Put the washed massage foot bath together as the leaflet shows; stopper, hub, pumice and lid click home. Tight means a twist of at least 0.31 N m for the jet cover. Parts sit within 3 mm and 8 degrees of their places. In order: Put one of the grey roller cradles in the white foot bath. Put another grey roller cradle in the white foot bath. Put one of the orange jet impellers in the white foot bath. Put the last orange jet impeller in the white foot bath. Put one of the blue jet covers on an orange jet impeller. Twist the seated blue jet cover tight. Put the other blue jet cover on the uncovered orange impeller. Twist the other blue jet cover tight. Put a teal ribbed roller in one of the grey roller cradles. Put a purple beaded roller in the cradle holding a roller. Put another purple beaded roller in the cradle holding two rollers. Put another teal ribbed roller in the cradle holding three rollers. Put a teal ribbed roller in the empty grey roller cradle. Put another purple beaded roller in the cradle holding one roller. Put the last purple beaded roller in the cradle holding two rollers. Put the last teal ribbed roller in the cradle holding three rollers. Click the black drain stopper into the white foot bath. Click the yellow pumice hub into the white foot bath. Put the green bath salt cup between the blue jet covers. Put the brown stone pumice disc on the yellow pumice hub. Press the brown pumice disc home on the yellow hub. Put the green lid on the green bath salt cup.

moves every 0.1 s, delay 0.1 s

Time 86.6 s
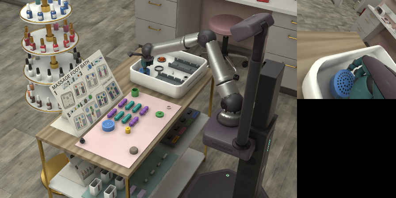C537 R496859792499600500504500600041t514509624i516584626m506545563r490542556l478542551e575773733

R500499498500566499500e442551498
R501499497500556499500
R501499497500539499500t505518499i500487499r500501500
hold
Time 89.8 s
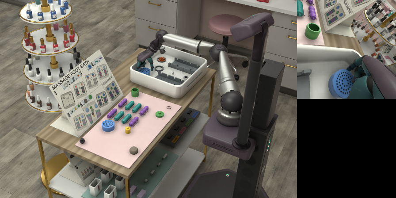C537 R496858792501600502406501465051t515501624i515592626m506543574r490540566l479539560e598812762

R501500497499479500500
hold
hold
hold
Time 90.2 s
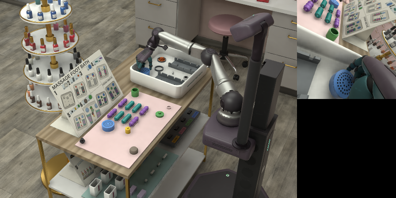C537 R496858792499600501423500437051t515501624i515592626m506543574r490540566l479539560e587816761

R501500499
Rt500503500i500499500
Rt500505500i500497500
hold
Rt500504500i500497500
Rt500504500i500497500
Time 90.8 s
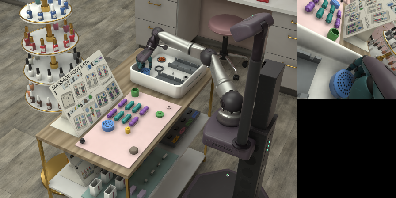C537 R497859792500600501423500436044t515507624i515588626m506543574r490540566l479539560e587816761

Rt500504500
Rt500499500i500497500
hold
R500499499t500504500
Rt501511500i501492500m500500498r500500498l500500498
R501499499500501500500t501517499i501486499m500500497r500500497l501500497
R500499499500510500500i501486499m500500497r500500497
R500499499500523500500t500517499i501484499m500500497r500500497l501501497
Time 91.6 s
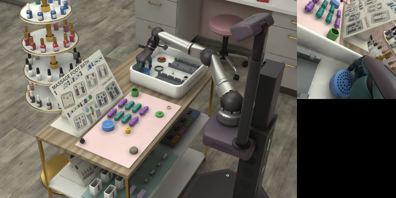C537 R497859792500600501423500436040t515509625i515585626m506543572r490540564l479539558e587816761

R500499500500540500500m500500497r500500497e547484505
R501499499500555501500t502517498m500500497r500500497l500500498
R501499499500562501500m500500497r500500497l500500498e548456494
R501499499500563502500
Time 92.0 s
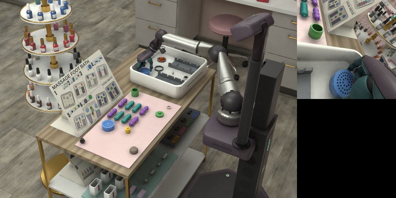C537 R496859792501600501403502476040t515509625i516585626m506544568r490540560l479540555e598812762

R500499498500561502500m500500497r500501498l500501498
R500499498500559502500e486418457
R500499498500559501500
R501499499500559501500m500501498r499501499l500501499
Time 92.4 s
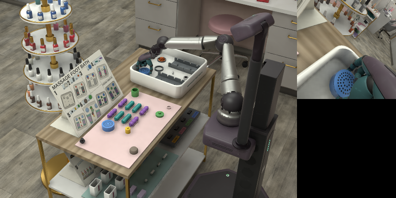C537 R496859791501600500409501542040t514509624i515584626m506544565r490541558l479540552e605791755

R501498500501560501500e446448445
R501498500501563501500
R501498500501567501500t504516499m500501499r500501499l500501499e441486462
R501498500501570500500
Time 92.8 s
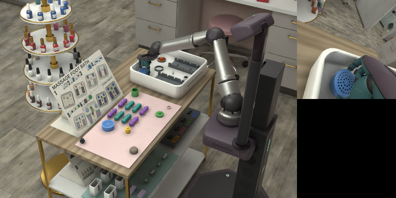C537 R496859791500600499454501589040t514510624i515585626m506545563r490542557l478541552e589772738

R500498500502572500500
R500498500502573499500e437532489
R500498499501573499500
R500498498500568499500
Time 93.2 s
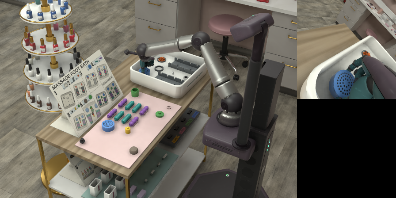C537 R496859792499600500530500595041t515508624i515583626m506545562r490542556l478542551e570774731

R500498498500558499500
R500498497500543499500
hold
Rt505519499i501487499r500501500
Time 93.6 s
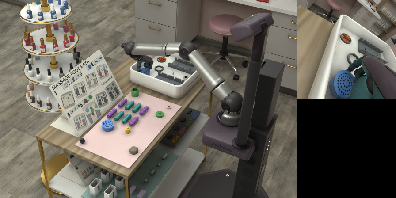C537 R496859792500600501579500561041t513508624i515584626m506545562r490542556l478542551e554788731

hold
R501498498499502500500
hold
R501498499500501500500
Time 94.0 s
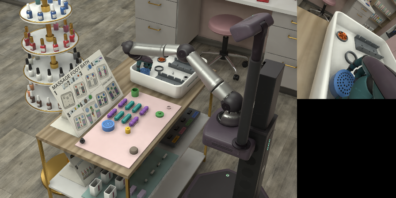C537 R496859792500600501583500556041t515509625i515585626m506545562r490543556l478542551e552792731

hold
hold
R501498500500499500500t501508500i500492500
R501498500500498500500t500499500i500499500
R501498500500496500500t500498500i500502500
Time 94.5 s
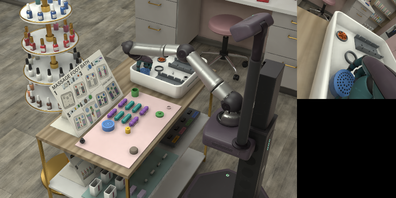C537 R496859792500600501582500557041t515509625i515585626m506545562r490543556l478542551e552792731

R501498499500494500500t500496500i500504500
R501499499500484500500t500494500i500506500m500499503r500499502l500499501e512486502
R501500499500473500500i500504500m500499506r500500504l501498504
R501500500500457500500r500499504l500499503
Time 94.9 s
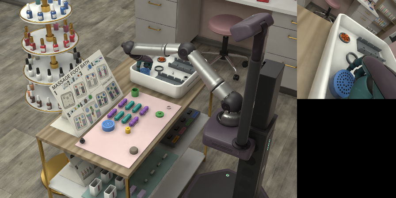C537 R496858792500600501576500565049t515503625i515591626m506545564r490542557l478542552e553789731

R501499500500444500500m500500506r500497504l501498505e545456501
R501499499500435500500m500500505r500498504l500500503
R502499498500431500500m500499505r500498503l500500503
R501499497500429500500r500500502l500500502e559474511
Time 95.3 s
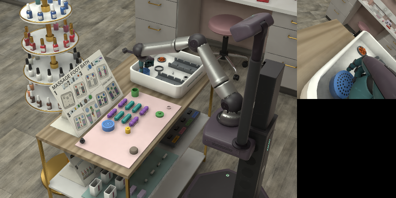C537 R496859792500600500526500596051t515502625i515591626m506544572r490540563l478540557e566777731

R501499497500429500500r500500502
R501499498501432500500e559501529
R501499499501436501500r500500502l501500501
R501499500500439501500
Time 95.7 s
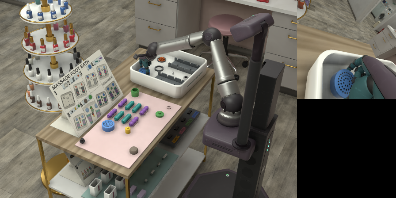C537 R496859791502600500452501588051t515502625i515591626m506543574r490540565l478540559e584771735

R501498501500440502500l500499501e555553555
R501496502500441502500
R501496503500440502500
R502496503499439502500
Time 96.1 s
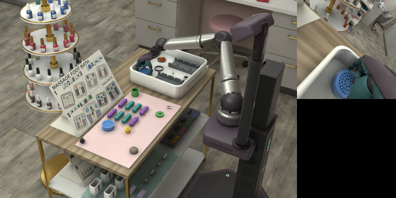C537 R496859791502600501408502540051t515502625i515591626m506543574r490540566l478539560e601783750

R502498502499436501500e490577531
R502499501498434501500
R502500500498439501500
R501501498498448501500
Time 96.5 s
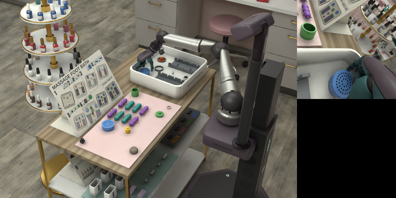C537 R496858792501600502404502471051t515502625i515591626m506543574r490540566l478539560e601806761

R501501497498465501500
hold
hold
hold
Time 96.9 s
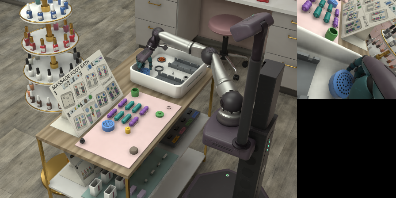C537 R496858792499600501422500438051t515502625i515591626m506543574r490540566l478539560e588814761

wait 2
Rt500503500i500497500
R501499499t500504500
Ri500497500
Rt500504500i500497500
Ri500497500
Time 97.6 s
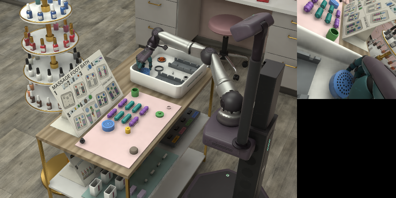C537 R496859792500600500422500437046t515504625i515589626m506543574r490540566l478539560e587815761

Rt500503500i500497500
Rt500503500i500497500
Rt500504500r500501499l501500499
Rt500510500i501491500m500500497r500500497l501501498
Rt500515499i501485499l501500497
R500499499501501500500m500500497r500500497l501500497
R500499499501509500500t500516499i501484499m500500497r500500497
R501499499500521500500m500500497r500500497l500500498e526494505
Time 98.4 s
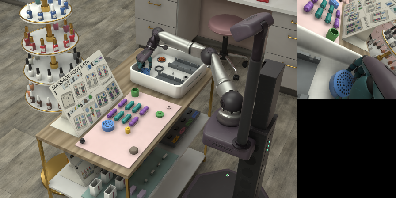C537 R496859792500600500422500438040t515509625i515585626m506543571r490540563l479539557e588815761

R501499500500536500500m500500497r500500497l500500498
R501499500500549500500t502517499m500500497r500500497l500500498
R501499500500557501500e544458494
R501499499500561501500m500500497r500501498l500501498
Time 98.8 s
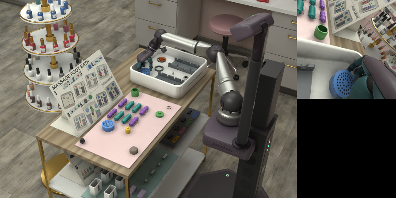C537 R496859792501600501406501465040t515509625i515584626m506543567r490540559l479539554e598810761

R501499498500561502500
R501500498500560501500e491425461
R501500498500560501500m500501498r499501499l500501499
R501500499500560501500e456434446
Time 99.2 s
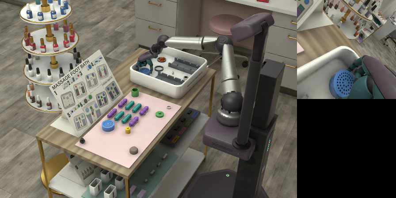C537 R496859792501600500405501531040t515509625i515585626m506543564r491540558l479540552e604790754

R501499499501561501500
R501498500501562501500m500501500r500501499l500501499e444465451
R501498500501563501500
R501498500502563500500
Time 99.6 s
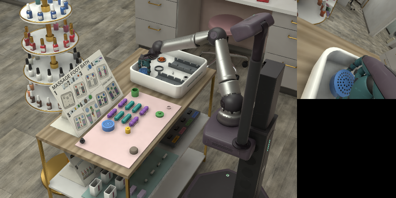C537 R496859791501600499437501577040t514510625i515585625m506544563r490541557l478541552e589772738

R501498500502557500500e450509481
R500498499502549500500
R501498499501537500500
R501498499500527499500
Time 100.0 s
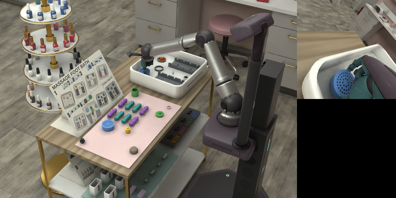C537 R496859792499600500504500600041t515509625i515585626m506545563r490542556l478542551e573772731

R501498499500519499500
R501498499500516500500
R501498499500514500500
R501499499500514500500
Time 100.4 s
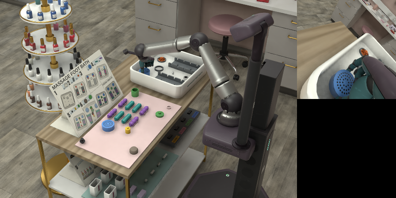C537 R496859792500600500530500596041t515509625i515585626m506545563r490542556l478542551e567775730

R501498500500514500500t504516499r500501500
R501498499500514500500
R501498499500514500500
R501498500500514500500
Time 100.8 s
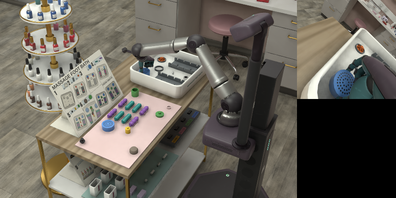C537 R496859792500600500543500590041t514509625i516585626m506545563r490542556l478542551e563778730

R501498500500513500500
R501499499500510500500t507516499
R501498499500508500500
R501498499500506500500
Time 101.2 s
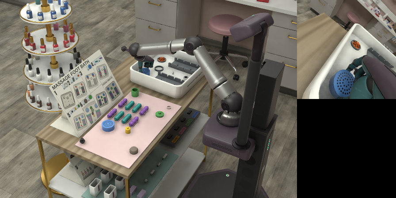C537 R496859792500600500555500584040t512509625i516585626m506545563r490543556l478542551e560780730

R501498500500506500500t509516498
R501499500500506500500
R501499500500506500500
R501498500500506500500t510516499i498484499
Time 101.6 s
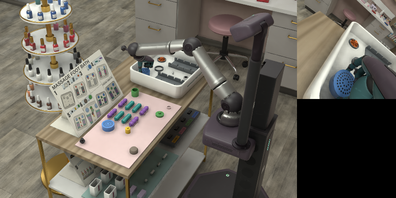C537 R496859792500600501559500580040t513510624i517585626m506545563r490543556l478542551e559782730

R501498499500506500500e496508504
R501498499500506500500
R501499499500506500500
R501499500500506500500
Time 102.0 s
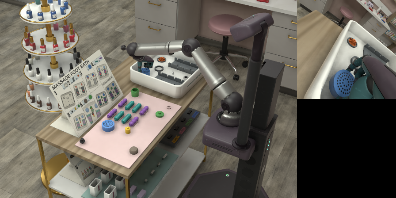C537 R496859792500600501563499577040t514510624i516585626m506545563r490543556l478542551e558783730

R501499499500506500500t510516499
R501499500500500500500
hold
hold
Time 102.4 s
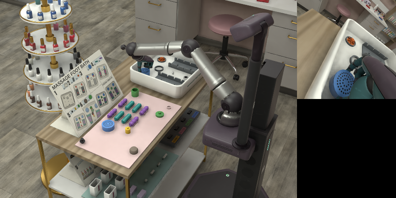C537 R496859792500600501567499575040t514510624i516585626m506545563r490543556l478542551e557785730

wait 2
Rt509515499i499486499
Rt504507500i499493500
R501498499t500499500i500501500
R501497499t500498500i500502500
R501495499t500496500i500504500
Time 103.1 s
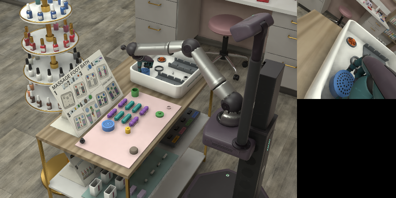C537 R496859792500600501564499576042t515508624i515585626m506545563r490543556l478542551e558784730

R501484499500500500500t500490500i500509500m500499503r500499502l500499502
R500473498500497500500i500509500m500498507r500497504l500499503
R498462492500490500500i500504500m500498508r500498506l501498506
R495458484500483500500t500499500m500500506r500499504l500499504
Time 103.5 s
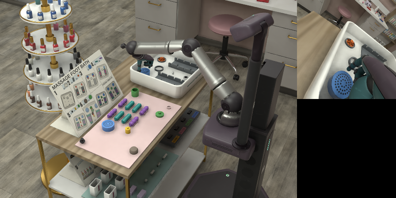C537 R496855791500600501564499576055t514499625i515595626m506544566r490541558l478541553e558783730

R491464472500477500500m500500504l500500503
R487475462500475500500m500500503r500500502l500500502e519471484
R484486454500474500500t501500500m500500502r500500502e517475485
R483493451500474500500r500500502
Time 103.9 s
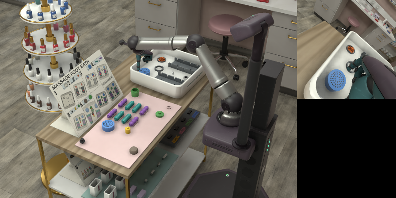C537 R493843784500600501547499588056t514498625i515595626m506543573r490540563l478540557e563773724

R482497449500474500500r500500502l501500501
R482499448499474500500r500500502
R482500448499474500500
R483500449499474500500l500499501
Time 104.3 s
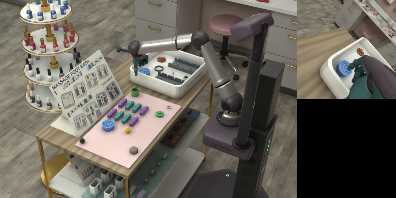C537 R487842769500600501520499598056t515498625i515595626m506543574r490540565l479540559e567767719

R482499449500474500500e508490490
R482500449500474500500e507492492
R482500449500473500500e506493493
R482500449499473501500e505494493
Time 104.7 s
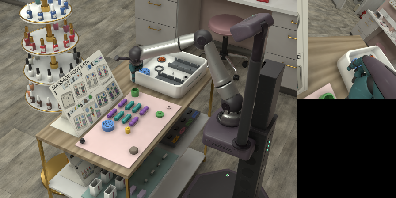C537 R480842753500600501491499600056t515498625i515595626m506543574r490540566l479539560e570763715

R483500449499474501500e503495494
R483501449499474500500e501497495
R482501449500474500500e499499496
R482501449500474500500
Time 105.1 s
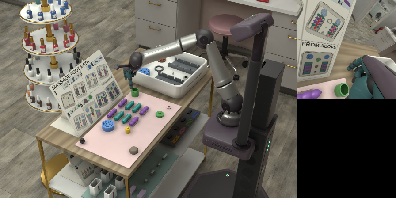C537 R474842736500600500462500593056t515498625i515595626m506543574r490540566l479539560e571761713

R482501449500474500500
R483502449499474500500
R483503449499474500500
R483503449499474501500e491506502
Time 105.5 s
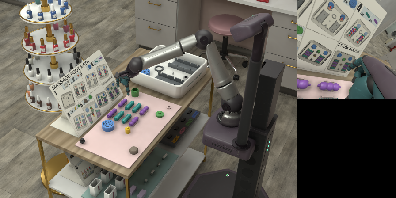C537 R467843720501600501437500578056t515498625i515595626m506543574r490540566l479539560e569761712

R482504449500474501500e488508504
R482505450500474501500
R482506450500474500500
R483506450499474500500
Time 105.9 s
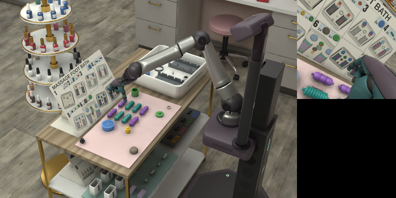C537 R461845704500600500418500557056t515498625i515595626m506543574r490540566l479539560e566763712

R483508450499474500500
R484510451499474500500e478520505
R483513452500474501500e476523506
R485517456500475501500
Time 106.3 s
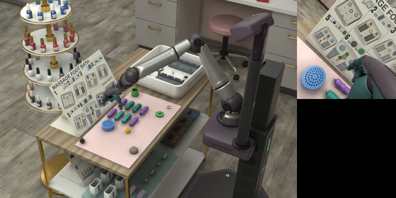C537 R454847688501600500405501531056t515498625i515595626m506543574r490540566l479539560e560768713

R488520464500478501500
R492521475499483500500
R496516486499489500500
R499509494
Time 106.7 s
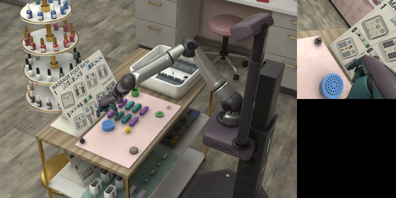C537 R449854676501600501400501506056t515498625i515595626m506543574r490540566l479539560e553775715

hold
hold
hold
hold
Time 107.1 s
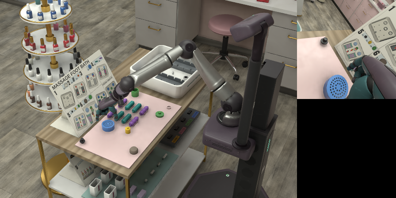C537 R449856674501600500400501501056t515498625i515595626m506543574r490540566l479539560e551777716

hold
R502499501
R502499502
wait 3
R504509499
